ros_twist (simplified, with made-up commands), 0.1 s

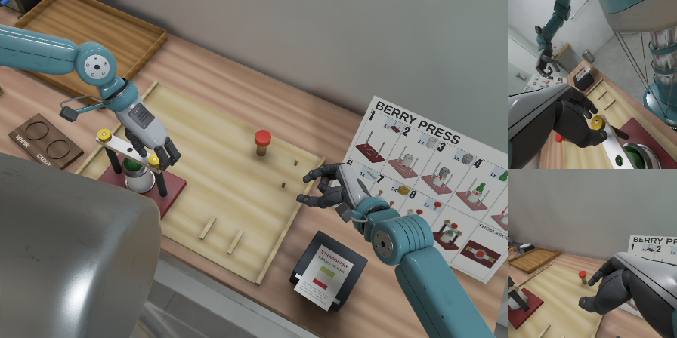R 468 -101 225, -15 73 -67, 98 19 0, 15, tips 15 25 125, 15 68 126, 7 44 74. L 394 202 182, 0 1 -100, 1 100 1, 35, tips 15 -22 125, 21 -72 125, 4 -72 125. Camera 50 -179 960, 47 21 -86, 49 -87 5

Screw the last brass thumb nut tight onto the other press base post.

right_twist: {linear: {x: 0.000, y: 0.000, z: 0.000}, angular: {x: 0.00, y: 0.00, z: 0.00}}
right_gripper: {position: 0.016}
right_thumb: {thumb_x: 0.000, thumb_y: 0.000, thumb_z: 0.000}
right_index: {index_x: 0.000, index_y: 0.000, index_z: 0.000}
right_middle: {middle_x: 0.000, middle_y: 0.000, middle_z: 0.000}
left_twist: {linear: {x: 0.000, y: -0.007, z: 0.001}, angular: {x: -0.01, y: 0.03, z: 1.01}}
left_gripper: {position: 0.035}
left_thumb: {thumb_x: 0.000, thumb_y: 0.000, thumb_z: 0.000}
left_index: {index_x: 0.000, index_y: 0.000, index_z: 0.000}
left_middle: {middle_x: 0.000, middle_y: 0.000, middle_z: 0.000}
